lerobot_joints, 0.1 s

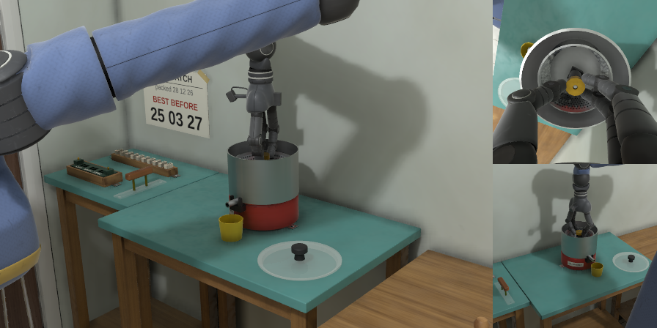R joints 110 39 -110 99 -80 14 133, 793 -250 176, -1 0 -100, 96 26 -1, 24, tips 0 -25 176, 15 21 177, -15 21 178. Torso joints 654. Camera -559 -1104 684, 79 53 -32, 55 -84 -3
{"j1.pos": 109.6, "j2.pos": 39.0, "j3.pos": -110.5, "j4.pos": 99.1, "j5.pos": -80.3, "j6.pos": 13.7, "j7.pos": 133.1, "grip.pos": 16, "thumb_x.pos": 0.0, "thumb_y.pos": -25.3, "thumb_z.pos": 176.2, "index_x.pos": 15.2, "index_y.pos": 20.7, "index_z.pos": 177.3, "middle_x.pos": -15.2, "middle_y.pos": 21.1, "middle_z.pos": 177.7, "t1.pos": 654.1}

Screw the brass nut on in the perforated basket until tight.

{"j1.pos": 110.0, "j2.pos": 38.9, "j3.pos": -111.1, "j4.pos": 99.3, "j5.pos": -79.7, "j6.pos": 13.6, "j7.pos": 157.4, "grip.pos": 15, "thumb_x.pos": 0.0, "thumb_y.pos": -26.3, "thumb_z.pos": 176.2, "index_x.pos": 15.2, "index_y.pos": 21.7, "index_z.pos": 177.3, "middle_x.pos": -15.2, "middle_y.pos": 22.1, "middle_z.pos": 177.7, "t1.pos": 653.5}
